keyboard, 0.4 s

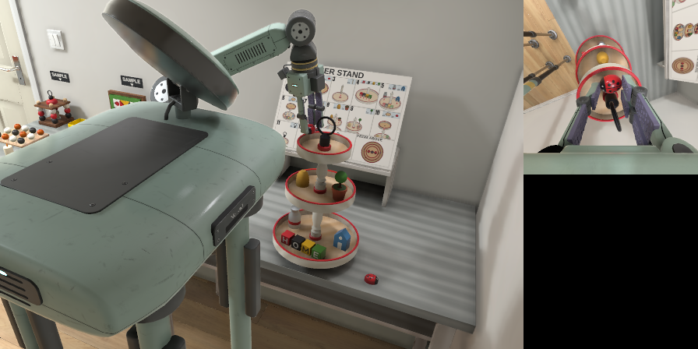R 133 418 1022, 16 98 6, 69 -16 71, 35. Base. Camera 816, 1 49 87, 100 -1 0

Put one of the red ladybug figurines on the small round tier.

> f2 q1 j1 x4
